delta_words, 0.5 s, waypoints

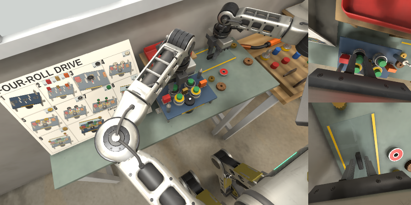R 256 600 567, 0 100 0, 44 0 -90, 29. L 55 518 338, -1 100 1, 91 0 41, 21. Camera 624, -4 89 46, 100 4 0

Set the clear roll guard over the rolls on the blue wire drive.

R down 5 close 29 L left 1 down 4 tipaway 0 close 21
